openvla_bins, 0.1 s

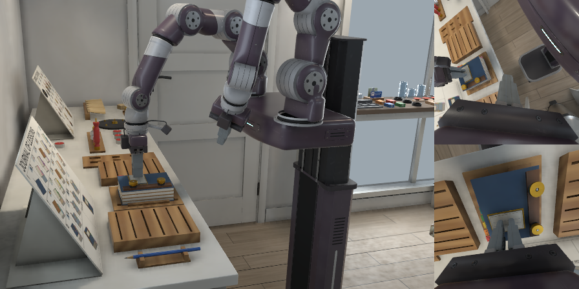R -237 82 1396, -3 96 28, 29 27 -92, 12. L 14 -17 1302, -21 67 71, 88 44 -16, 0. Base. Camera 1426, 3 -96 -28

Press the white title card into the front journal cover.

128 129 128 128 128 128 32 128 128 128 128 128 128 1 128 128 128
